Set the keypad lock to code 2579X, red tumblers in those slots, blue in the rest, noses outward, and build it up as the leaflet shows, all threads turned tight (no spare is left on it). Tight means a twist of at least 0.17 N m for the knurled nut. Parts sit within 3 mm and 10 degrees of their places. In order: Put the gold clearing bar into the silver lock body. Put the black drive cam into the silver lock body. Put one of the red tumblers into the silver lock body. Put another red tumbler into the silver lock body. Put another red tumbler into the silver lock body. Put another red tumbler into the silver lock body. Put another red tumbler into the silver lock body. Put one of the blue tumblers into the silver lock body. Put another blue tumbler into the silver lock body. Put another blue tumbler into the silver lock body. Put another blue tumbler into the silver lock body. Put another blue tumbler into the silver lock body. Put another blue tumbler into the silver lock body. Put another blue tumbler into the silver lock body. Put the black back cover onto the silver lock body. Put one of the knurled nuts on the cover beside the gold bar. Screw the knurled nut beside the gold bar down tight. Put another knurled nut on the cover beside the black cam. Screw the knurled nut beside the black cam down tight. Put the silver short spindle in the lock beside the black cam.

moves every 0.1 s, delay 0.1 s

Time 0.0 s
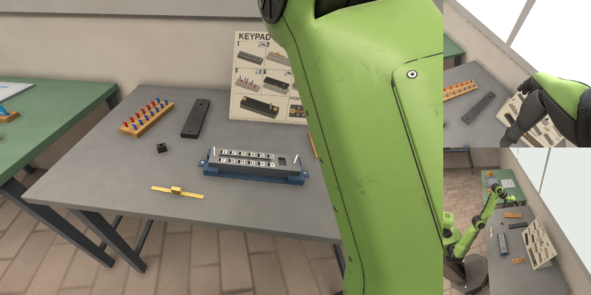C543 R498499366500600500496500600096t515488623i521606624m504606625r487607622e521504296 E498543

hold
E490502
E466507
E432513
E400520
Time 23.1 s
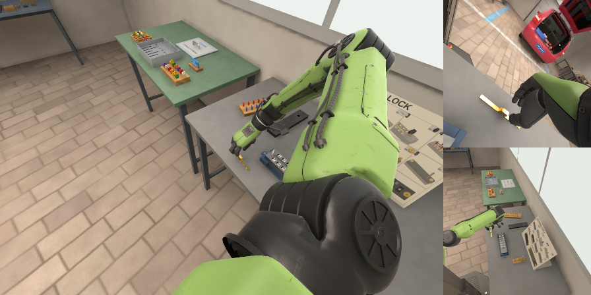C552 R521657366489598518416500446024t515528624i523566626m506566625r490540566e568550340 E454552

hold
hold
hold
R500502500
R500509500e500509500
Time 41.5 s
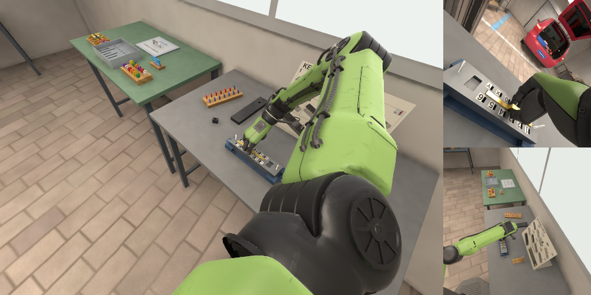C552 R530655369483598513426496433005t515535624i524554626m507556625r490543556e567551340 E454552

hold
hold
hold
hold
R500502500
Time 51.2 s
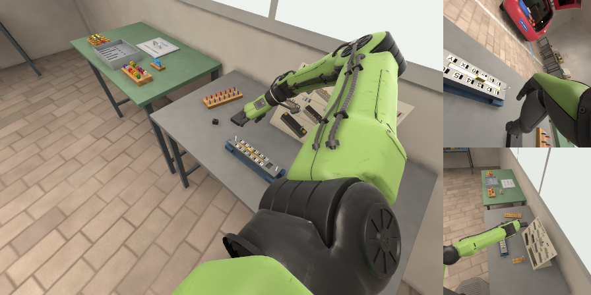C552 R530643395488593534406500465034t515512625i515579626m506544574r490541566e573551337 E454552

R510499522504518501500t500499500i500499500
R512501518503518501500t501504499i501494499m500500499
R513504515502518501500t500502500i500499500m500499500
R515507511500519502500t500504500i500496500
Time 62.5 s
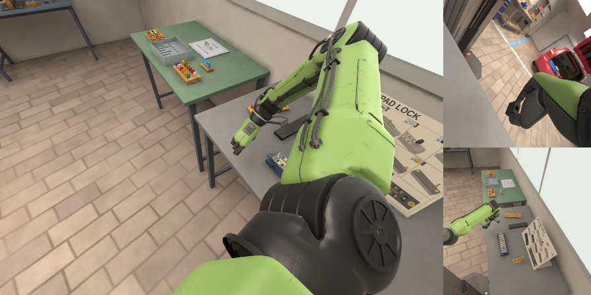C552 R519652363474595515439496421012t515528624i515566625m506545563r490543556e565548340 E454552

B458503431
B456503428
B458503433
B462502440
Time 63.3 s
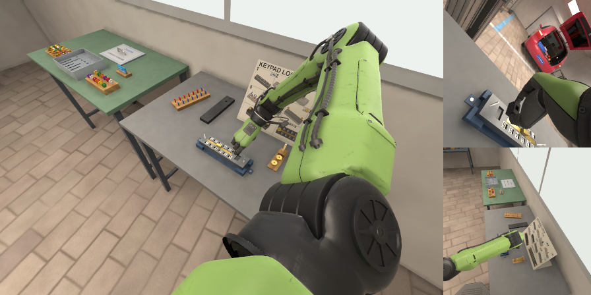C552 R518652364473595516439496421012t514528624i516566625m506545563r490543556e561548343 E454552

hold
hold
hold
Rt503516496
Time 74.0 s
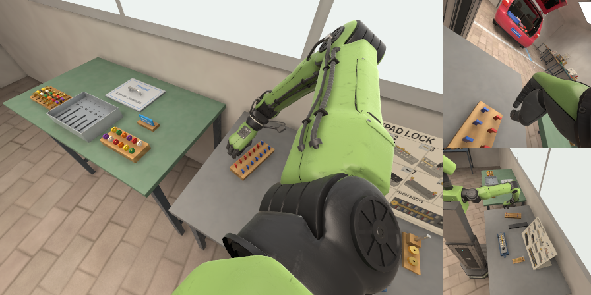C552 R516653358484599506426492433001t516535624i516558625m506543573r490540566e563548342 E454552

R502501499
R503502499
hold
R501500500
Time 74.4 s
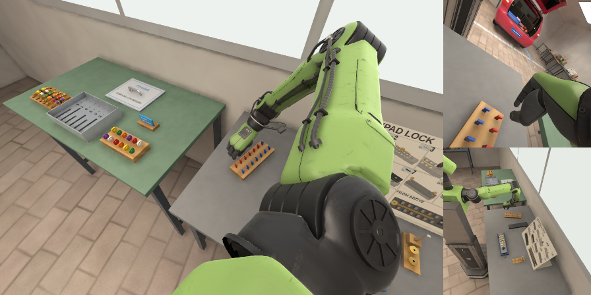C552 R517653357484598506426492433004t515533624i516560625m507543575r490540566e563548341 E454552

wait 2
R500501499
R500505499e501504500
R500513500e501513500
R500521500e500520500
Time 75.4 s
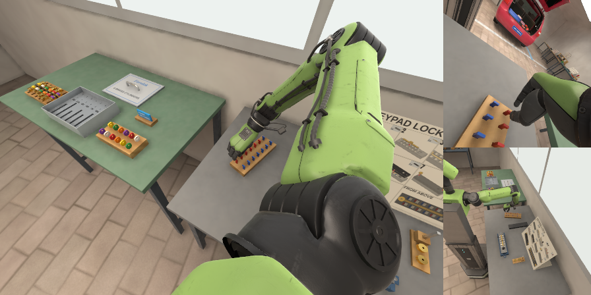C552 R517654357484599507426493433004t515533624i516560625m507543575r490540566e563548341 E454552

R499510501
hold
hold
hold
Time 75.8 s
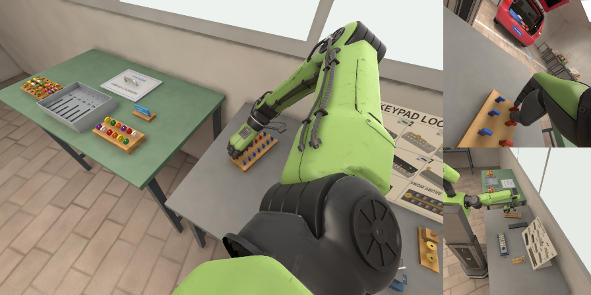C552 R517654358484598506426492433004t515533624i516560625m507543575r490540566e563548341 E454552

hold
R500500499t500502500i500498500
Rt500504500i501495500
Rt500504500
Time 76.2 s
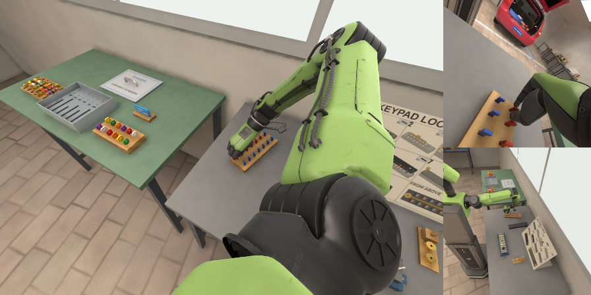C552 R517654357484598506426492433002t515534624i516559626m507543575r490540566e563548341 E454552

Rt500504500i501495500
Rt500504500i500495500
Rt500504500i500495500
Rt500502499i500496498
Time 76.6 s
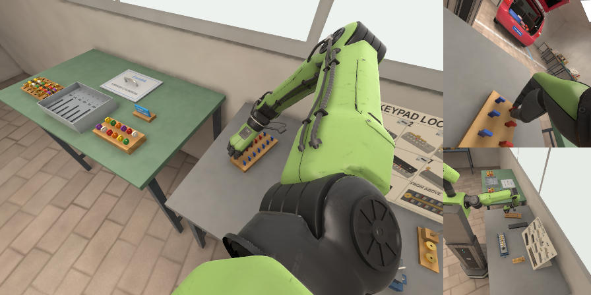C552 R517654357484598506426492433000t515538625i516555626m507543575r490540566e563548342 E454552

Rt501506498i502492497m500500497r500500497
Rt501507497i501494497
Rt501509497i501497498m500500497r500500497
Rt500508497i500497498m500500497r500500497
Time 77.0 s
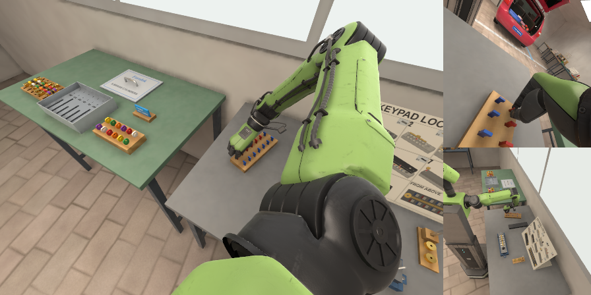C552 R517654357484598506426492433000t515537625i517551625m507543572r490540564e563548342 E454552

Ri500497498m500500497r500500497
hold
Rt501508498i501498498m500500497r500501497
R500496500e501496500
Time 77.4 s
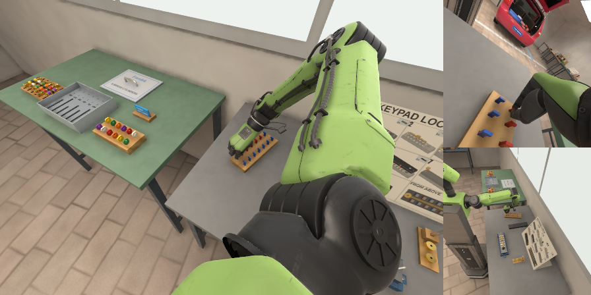C552 R517654357484598506426492433000t515537624i517551625m507544569r490540560e563548342 E454552

R500489500i501498498m500500497r500501498e501488500
R500480500e500482500
R500474499e500477500
R500472499e500476500
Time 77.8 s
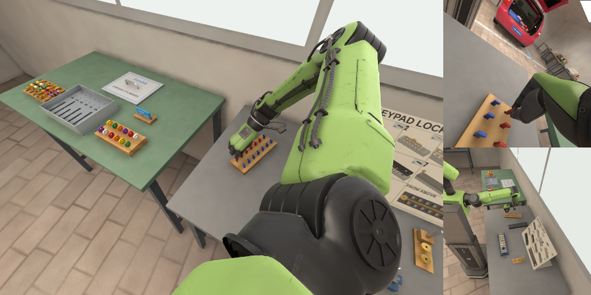C552 R516653358484598506426492433000t515537625i517551625m507544565r490542558e563549341 E454552

R501474499e500477500
R501478499e501478500
R501486499e501484500
hold
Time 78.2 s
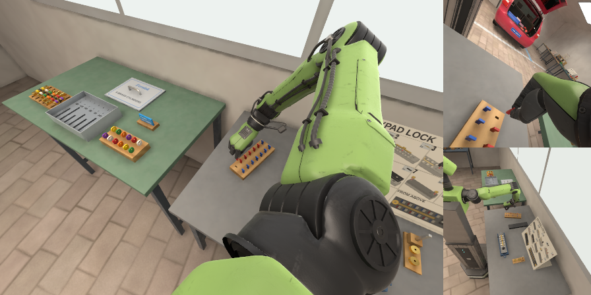C552 R517653358483598506426491433000t515537625i517551625m507544565r490542558e563548341 E454552

hold
hold
hold
hold
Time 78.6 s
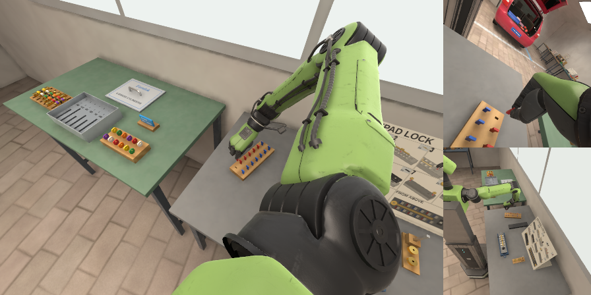C552 R517654357484598506426492433000t515537625i517551625m507544565r490542558e563548341 E454552

B500500498
B500500491
B499500480
B498500468
B496500458
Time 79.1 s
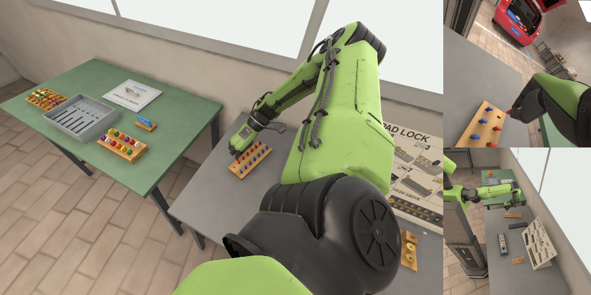C552 R517654357484599506426492433000t515537625i517551625m507544565r490542558e564548341 E454552

R502500499 B495500448
B495500440
B495500432
R500500500 B494500427
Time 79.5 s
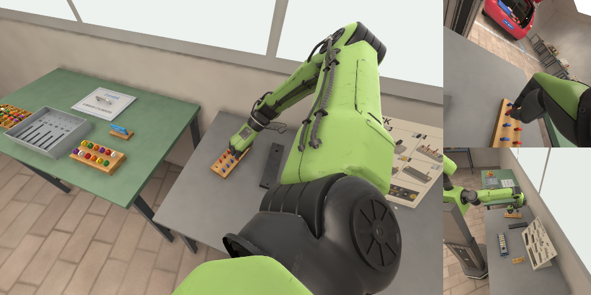C552 R517654357484599506426492433000t515537625i517551625m507544565r490542558e563548341 E454552

B494500422
Rt502509497i500498498m500501499r500501499 B493501419
B493501418
B493501419
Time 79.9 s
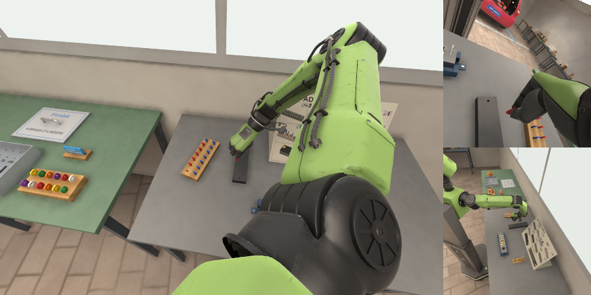C552 R517654357484599506426492433000t515537625i517551625m507544565r490542558e563548341 E454552

B494501421
B494501424
B494500430
B495500436
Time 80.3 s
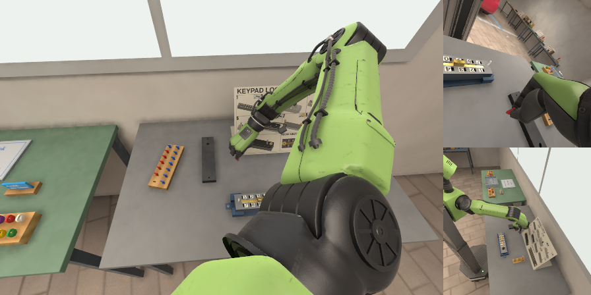C552 R517654357484598506426492433000t516537624i517551625m507545564r490543557e563548341 E454552

B495500444
B496500452
B497500463
B498500473
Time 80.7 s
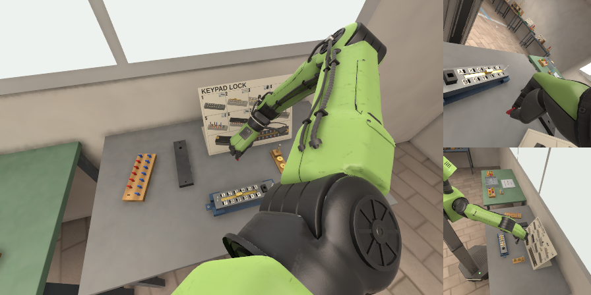C552 R517654357484598506426492433000t516537624i517551625m507545564r490543557e563548341 E454552

R498500500 B499500485
R498499500
R498499500
hold
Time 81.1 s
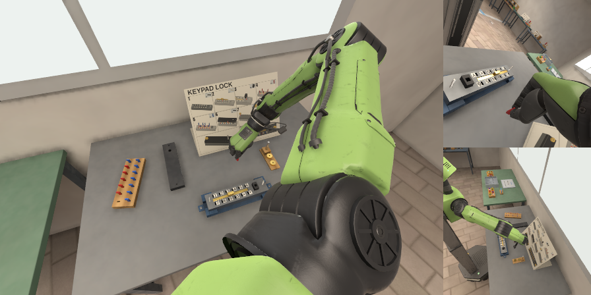C552 R517654357484598506426492433000t516537624i517551625m507545564r490543557e563548342 E454552

hold
hold
R492496493499500502500
R483492486498500505500
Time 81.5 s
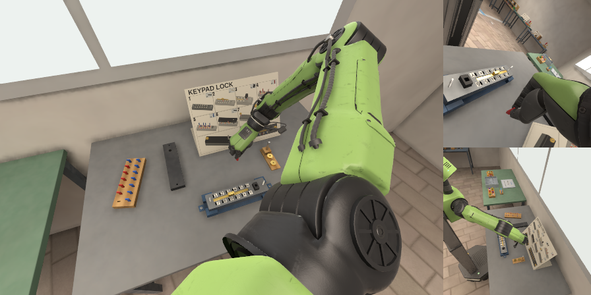C552 R517654357484598506426492433000t516537624i517551625m507545564r490543557e563548341 E454552

R473489476498501507500
R467487469498502508500
R465488463498505506500
R467491461498508504500
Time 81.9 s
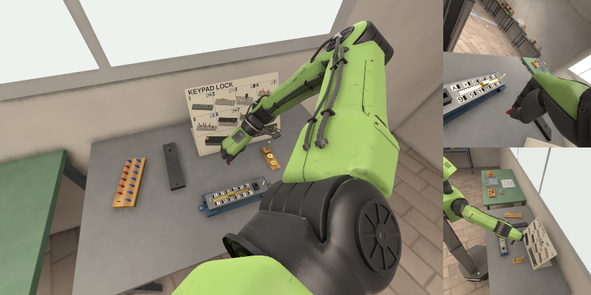C552 R506650348475597504426484435000t516537624i517551625m507545564r490543557e566548340 E454552

R473497463499512501500
R481502467500515498500
R491507473500517495500
R499509479500517493500
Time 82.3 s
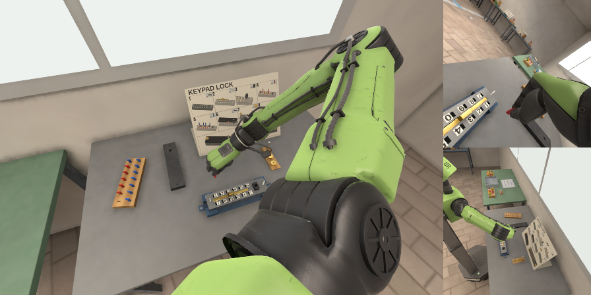C552 R495648333475597506417482448000t516537624i517551625m507545564r490543557e571549338 E454552

R504511484501517492500
R508510487502516492500
R509508491501513493500
R508506494501510494500
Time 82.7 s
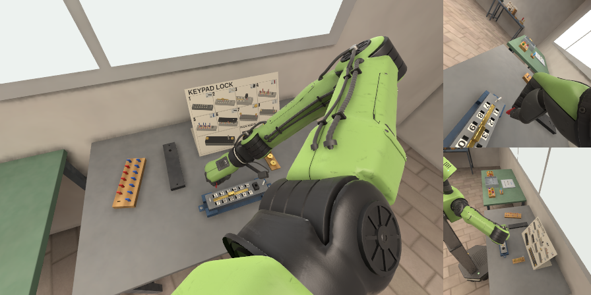C552 R497652326488599512405492470000t516537624i517551625m507545564r490543557e573553336 E454552

hold
hold
hold
R501501500499497500500
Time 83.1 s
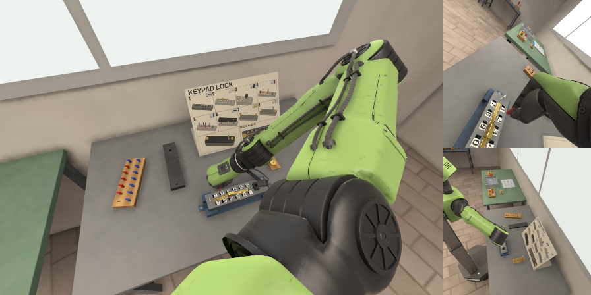C552 R499654324494599514402498478000t516537624i517551625m507545564r490543557e574554336 E454552

R501502500499495500500
hold
hold
hold
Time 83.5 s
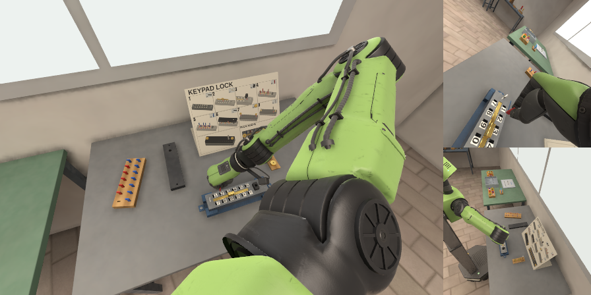C552 R499654324494599513403497474000t516537624i517551625m507545564r490543557e573553337 E454552

R500502499
R500508500e500509500
R500515500e500515500
R500517500e500518500
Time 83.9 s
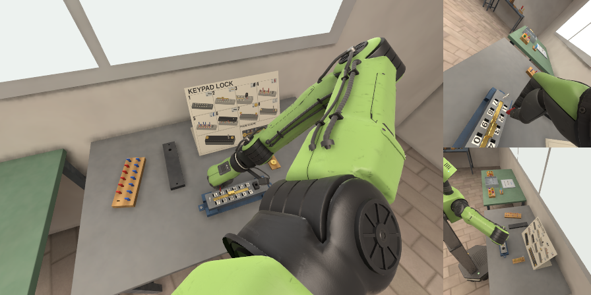C552 R499654324494599513403497474000t516537624i517551625m507545564r490543557e573552337 E454552

R499513500e500513500
hold
hold
hold
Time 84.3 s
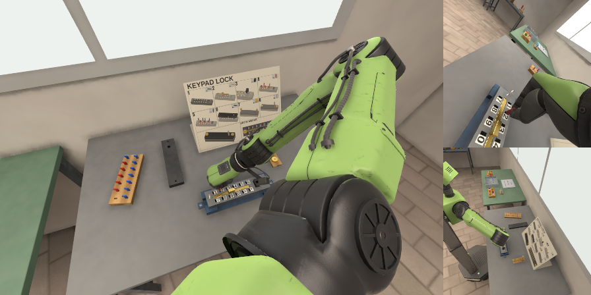C552 R499654324494599513403497474000t516537624i517551625m507545564r490543557e573553337 E454552

hold
hold
R500501500
R500503500
R500505499
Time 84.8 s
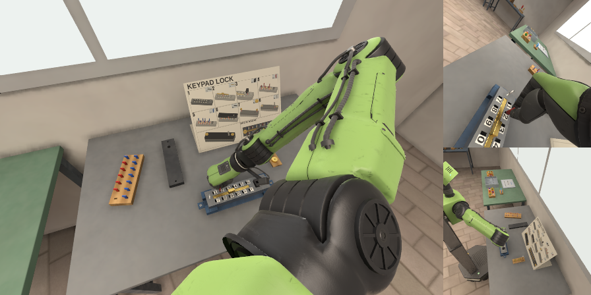C552 R499654324494599513403497474000t516537624i517551625m507545564r490543557e573553337 E454552

hold
R500501500
hold
hold
hold
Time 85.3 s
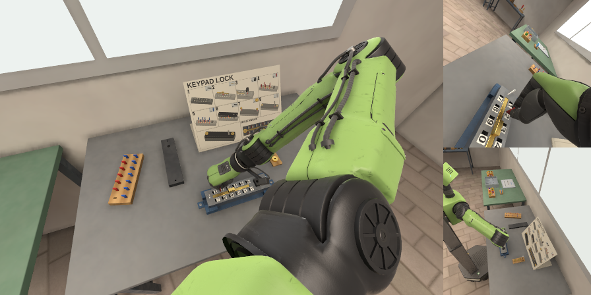C552 R499654324494599513403497474000t516537624i517551625m507545564r490543557e573553337 E454552

R500503500e500503500
R500508500e500508500
R500511500e500511500
R499507500e500508500
hold
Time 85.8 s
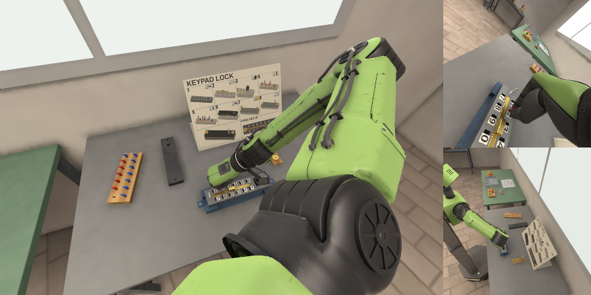C552 R499654324494599513403497474000t516537624i517551625m507545564r490543557e573553337 E454552

hold
Rt500508498i500500499
Rt500504499
Rt500499500
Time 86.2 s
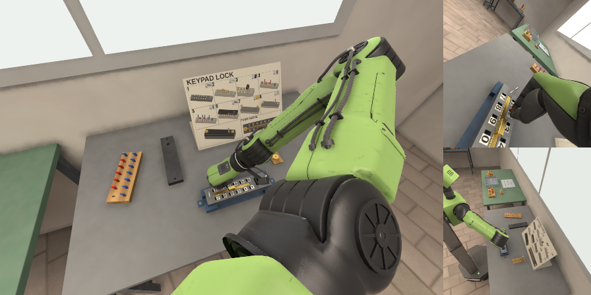C552 R499654324494599513403497474000t516537624i517551625m507545564r490543557e573553337 E454552

Rt501498500i500502501
Rt500498500i499504501
Rt500497499i499506501
Rt500494499i499511500m500499503r500499503
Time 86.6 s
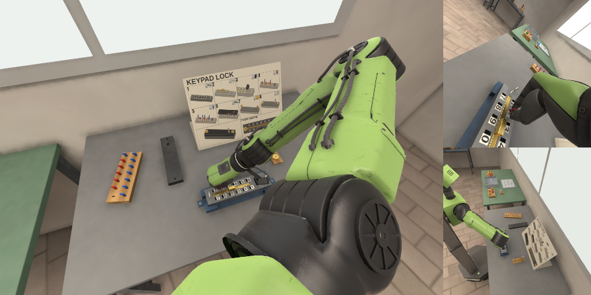C552 R499654324494599513403497474000t515534625i517552626m507545564r490543557e573553337 E454552

Rt500496500i499509500m500500506r500499505
Rt500500501i500505499m500500506r500499505
R500500499t500504500r500499505
Rt500504500m500500502r500499504
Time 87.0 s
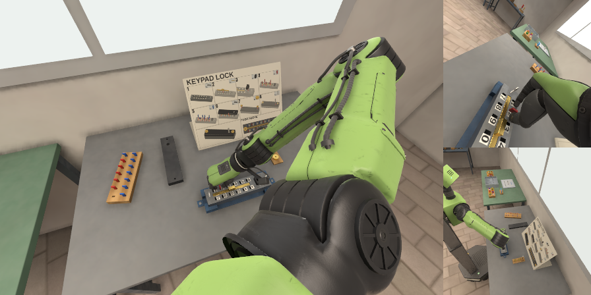C552 R499654324494599513403497474008t515530624i516560626m507544570r490541562e573553337 E454552

Rt500503500m500500502
Ri500499500
R500500500m500500502r500500501
hold
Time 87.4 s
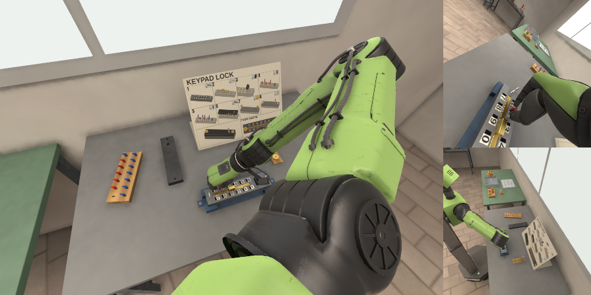C552 R499654324494599513403497474004t515534625i516560626m507544572r490540565e573553337 E454552

hold
R500497500e500497500
R500490500e500490500
R500484500e501484500
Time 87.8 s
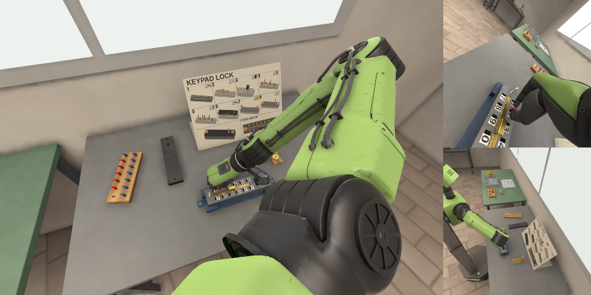C552 R499654324494599513403497474003t515534625i516560626m507544574r490540566e573553337 E454552

R500484500e501484499
R500490500e501490499
hold
R500500500
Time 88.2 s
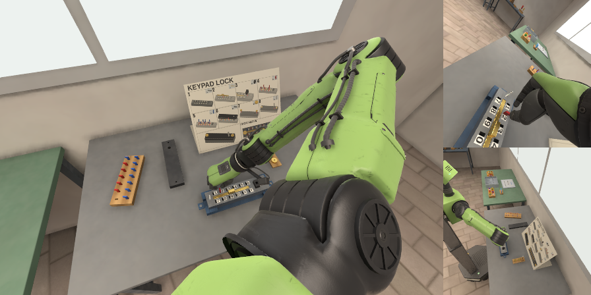C552 R499654324494599513403497474003t515534625i516560626m507544574r490540566e573553337 E454552

hold
hold
R498498509502498500500t500499500i500501500
R496497520505495501500
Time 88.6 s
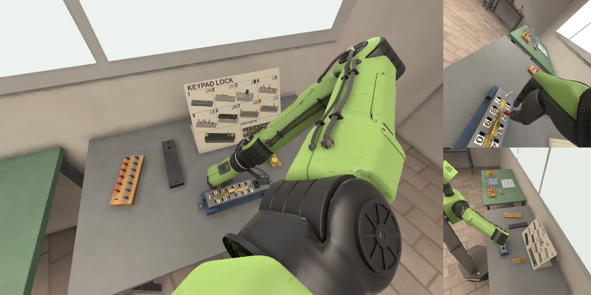C552 R499654324494599513404497474003t515534625i516560626m507544574r490540566e573553337 E454552

R495495533508492502500
R495493542509490502500i499500500
R496491546509488501500
R497490545509486501500
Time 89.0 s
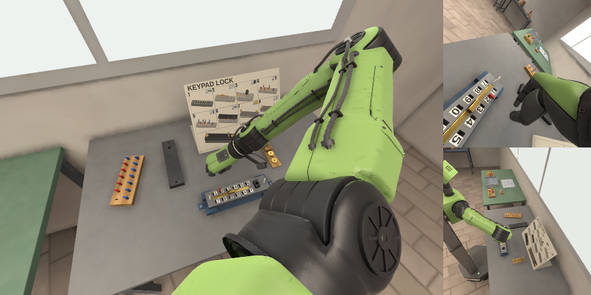C552 R497652340489597523408499462004t515533625i516560626m507544574r490540566e570549338 E454552

R502491541506485501500
R507493535503484500500
R513497524499484499500
R518500513495485498500
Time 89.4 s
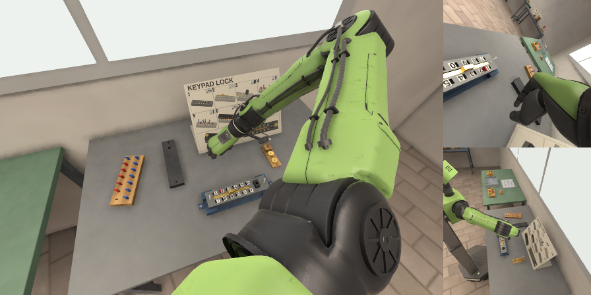C552 R498648356483595527419501442004t515533625i515560626m507544574r490540566e564544341 E454552

R523504502491487498500
R525506494489489498500
R522505491490492498500
R516504491492494498500
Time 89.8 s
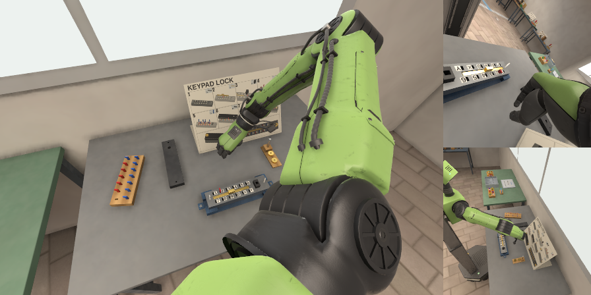C552 R508650356481598511430495428004t515533625i515560626m507544574r490540566e560544342 E454552

R508502494495497498500
hold
hold
hold
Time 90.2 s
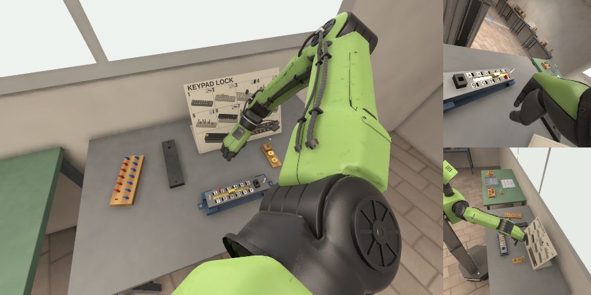C552 R511651354483598504433491426004t515533625i515560626m507544574r490540566e558545343 E454552

hold
B501500506
B503500516
B505500530
B508500542
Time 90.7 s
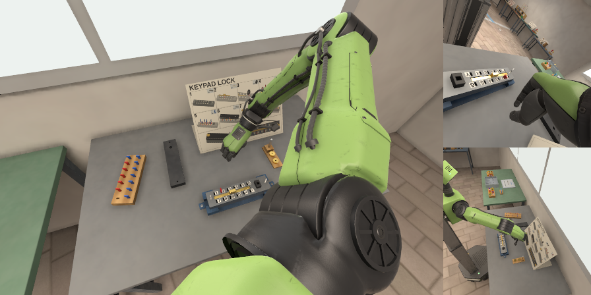C552 R511651354483598504433492426004t515533625i515560626m507544574r490540566e558545343 E454552

R498500500 B510500552
B511501561
B512501568
R499499499 B513501574
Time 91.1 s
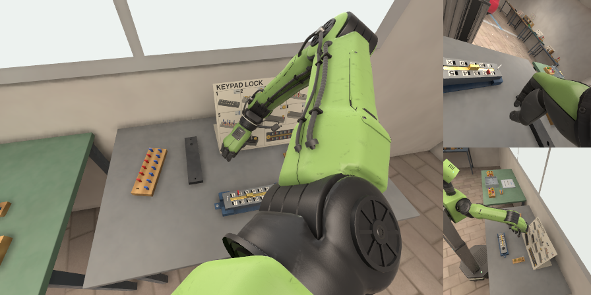C552 R511651354483598504433492426004t515533625i515560626m507544574r490540566e558545343 E454552

B514501577
B515501580
B515501580
B514501578
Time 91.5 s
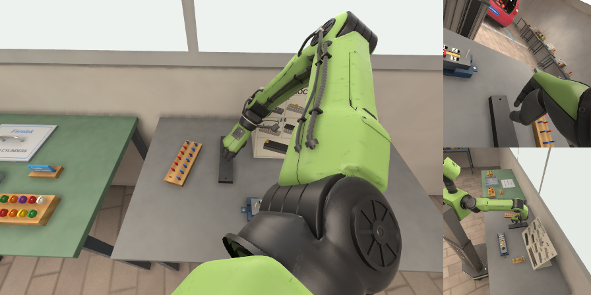C552 R510651354483598504433492426004t515533625i515560626m507544574r490540566e558545343 E454552

B514501575
R500499499 B513501569
B511501561
R500500500 B509501552
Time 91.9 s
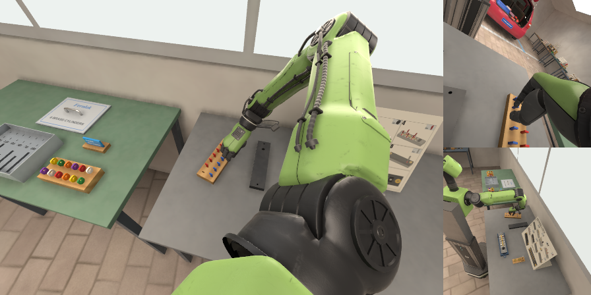C552 R511651354483598504433492426004t515533625i515560626m507544574r490540566e558545343 E454552

B508501542
B506500531
R501500500 B504500519
hold
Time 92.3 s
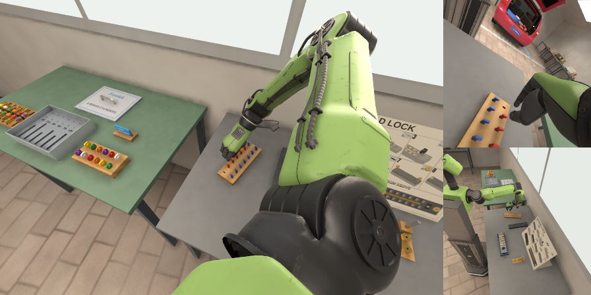C552 R511651354483599504433492426004t515533625i515560626m507544574r490540566e558545343 E454552

R502500499
R502500499
hold
hold
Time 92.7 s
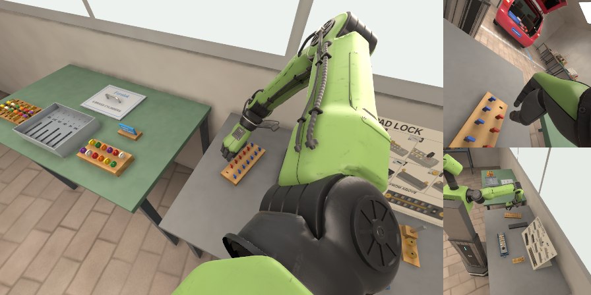C552 R511651354483598504433492426004t515533625i515560626m507544574r490540566e558545343 E454552

hold
R501501500
R502501500
hold
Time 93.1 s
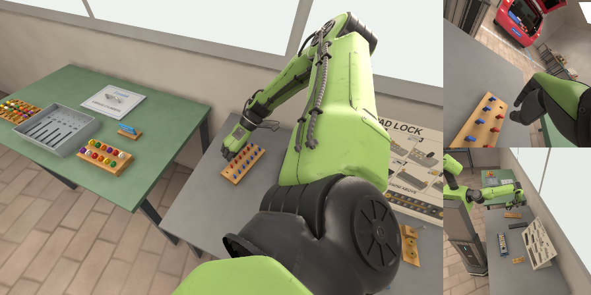C552 R511651354483598504433492426004t515533625i515560626m507544574r490540566e558545343 E454552

hold
hold
R500503500
R500509500e500509500
R500517500e500517500
